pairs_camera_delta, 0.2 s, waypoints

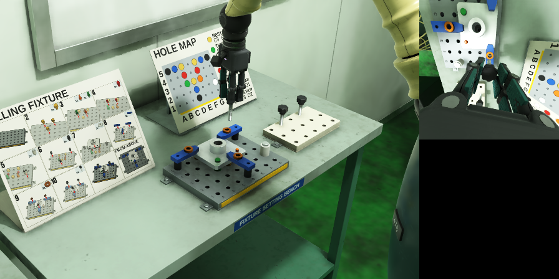R 63 -133 1587, -3 85 53, -50 -47 73, 29. Camera 913, 3 -85 -53

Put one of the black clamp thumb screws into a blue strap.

position x=-9 y=+20 z=+7 rotation rx=-0.1 ry=-0.2 rz=+0.3 grip=-29
